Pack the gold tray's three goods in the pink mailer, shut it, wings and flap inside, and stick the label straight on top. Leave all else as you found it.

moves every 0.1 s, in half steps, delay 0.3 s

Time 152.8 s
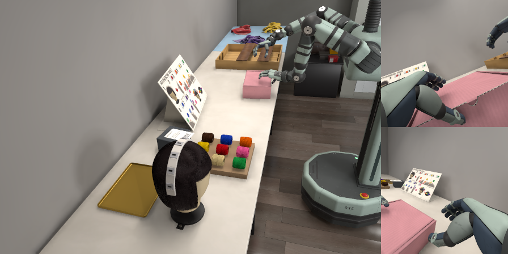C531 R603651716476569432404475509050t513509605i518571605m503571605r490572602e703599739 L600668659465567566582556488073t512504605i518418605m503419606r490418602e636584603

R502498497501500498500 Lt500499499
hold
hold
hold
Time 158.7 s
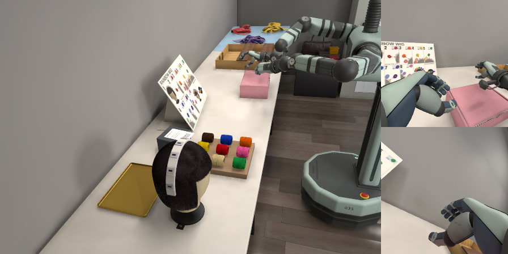C531 R570652689433568529455431556045t513511604i517568605m504568605r490568602e658603694 L587640623516558580597507476024t512479604i518442605m503442605r489441602e642608518

hold
hold
hold
R503498502 B502504502
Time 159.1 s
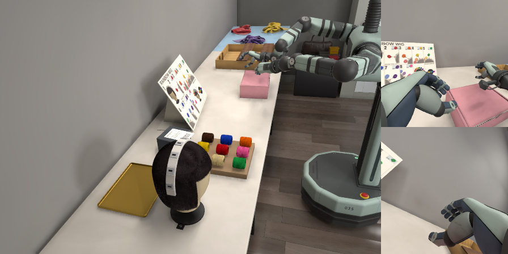C531 R570652689433568529455431556045t513511604i517568605m504568605r490568602e659603695 L587640623516558580597507476025t512479604i517442605m503442605r489441602e641608519

B505511506
L499500497 B508519510
B512527514
B515534518
B518541521
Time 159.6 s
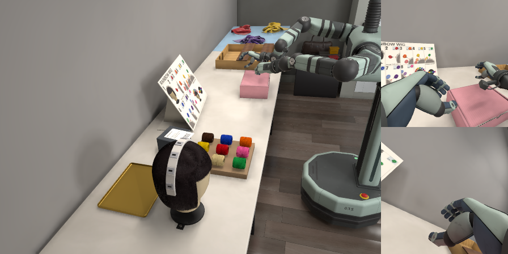C531 R569652687432568528454431556045t513511604i517568605m504568605r490568602e656603693 L586639622515558580597507476025t512479604i517442605m503442605r489441602e641608516

B520547524
B522552527
B523556529
B525560531
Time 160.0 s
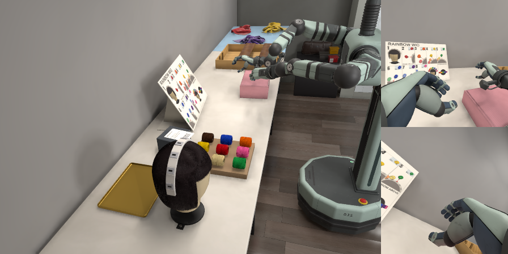C531 R552652664431568524451431553045t513511604i517568605m504568605r490568602e637603672 L573640599510558581598507482025t512479604i517442605m503442605r489441602e634608495

B526563533
B527565534
B528566534
B527565534
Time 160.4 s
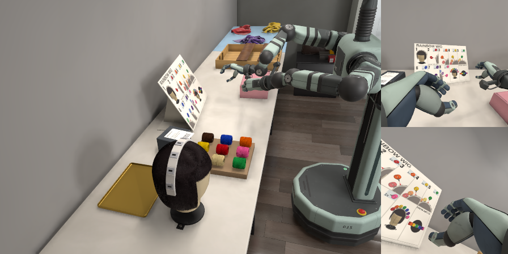C531 R534652632429568519447431549045t513511604i517568605m504568605r490568602e620603650 L560640570504558582599507490025t512479604i517442605m503442605r489441602e629608473

B526563533
B526561532
B525558530
B523555528
